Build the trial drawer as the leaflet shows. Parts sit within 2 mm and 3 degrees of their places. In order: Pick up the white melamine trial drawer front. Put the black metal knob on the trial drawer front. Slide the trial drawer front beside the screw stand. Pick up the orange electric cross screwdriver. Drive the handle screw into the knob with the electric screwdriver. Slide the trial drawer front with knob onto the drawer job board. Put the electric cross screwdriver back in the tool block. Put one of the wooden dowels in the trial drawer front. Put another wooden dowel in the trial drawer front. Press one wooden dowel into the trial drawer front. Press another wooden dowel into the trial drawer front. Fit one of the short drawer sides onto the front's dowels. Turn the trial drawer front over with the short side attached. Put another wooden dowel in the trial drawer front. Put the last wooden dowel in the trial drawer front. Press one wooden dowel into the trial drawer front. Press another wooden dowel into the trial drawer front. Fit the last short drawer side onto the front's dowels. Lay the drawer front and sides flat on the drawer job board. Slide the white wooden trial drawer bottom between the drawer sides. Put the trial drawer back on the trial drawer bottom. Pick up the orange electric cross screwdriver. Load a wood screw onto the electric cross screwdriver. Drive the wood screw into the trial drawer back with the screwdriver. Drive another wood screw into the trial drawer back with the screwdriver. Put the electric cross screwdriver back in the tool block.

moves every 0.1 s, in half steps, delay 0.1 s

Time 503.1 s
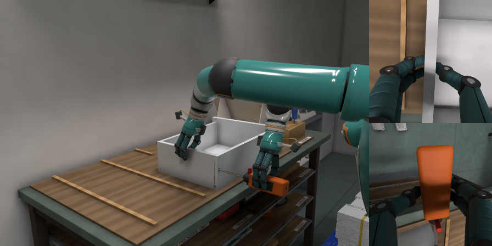C514 R555604477479594474439467428035t500479643i512531648m488531648e615542549 L499597526474593524565499576008t500512644i512486646m488487646e524525440

R486494517
hold
hold
R486496517
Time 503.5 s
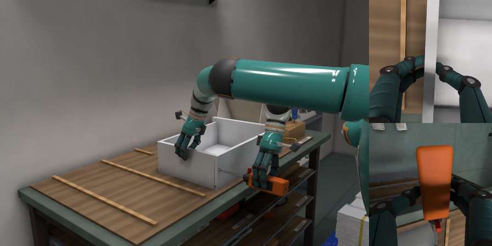C514 R555604477479594475440467427035t500478643i512531648m488531648e615542549 L499597526474593524565499576008t500512644i512486646m488487646e524525440

hold
hold
hold
hold
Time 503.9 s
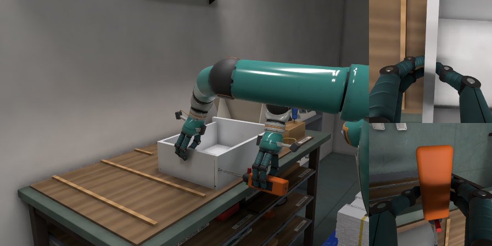C514 R555604477479594475440467427035t500478643i512531648m488531648e615542549 L499597526474593524565499576008t500512644i512486646m488487646e524525440

hold
R485496515
hold
hold
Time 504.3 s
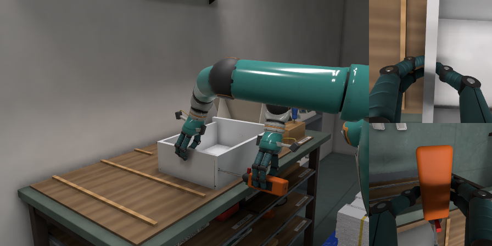C514 R555604477479594475440467427035t500478643i512531648m488531648e615542549 L499597526474593524565499576008t500512644i512486646m488487646e524525440

hold
R487494516
hold
R486496517
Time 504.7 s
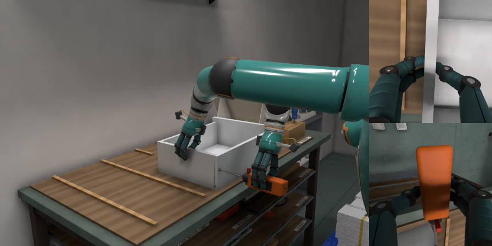C514 R554604478479595475439467427035t500478643i512531648m488531648e615542549 L499597526474593524565499576008t500512644i512486646m488487646e524525440

hold
hold
hold
hold
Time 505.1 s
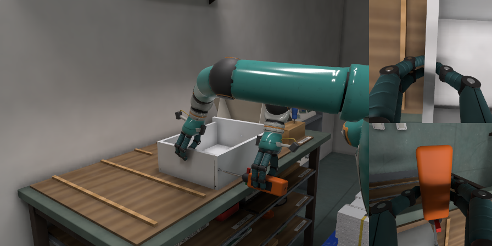C514 R554604478479594475440467427035t500478643i512531648m488531648e615542549 L499597526474593524565499576008t500512644i512486646m488487646e524525440

hold
R486494517
hold
hold
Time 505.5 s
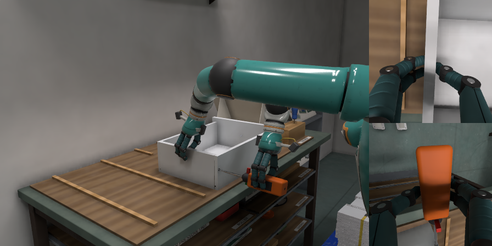C514 R554604478479595475440467427035t500478643i512531648m488531648e615542549 L499597526474593524565499576008t500512644i512486646m488487646e524525440

hold
hold
hold
R485496515
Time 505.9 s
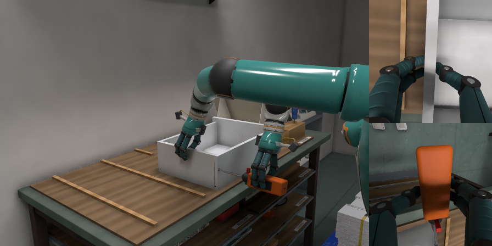C514 R554604478479595475440467427035t500478643i512531648m488531648e615542549 L499597526474593524565499576008t500512644i512486646m488487646e524525440

hold
R486496517
R486494517
hold
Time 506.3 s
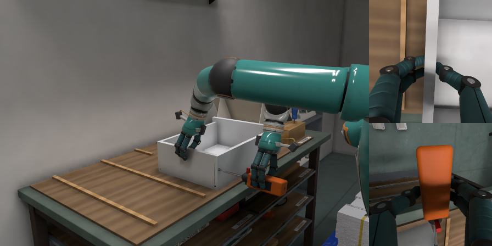C514 R554604478479595475440467427035t500478643i512531648m488531648e615542549 L499597526474593524565499576008t500512644i512486646m488487646e524525440

hold
R486496517
hold
hold
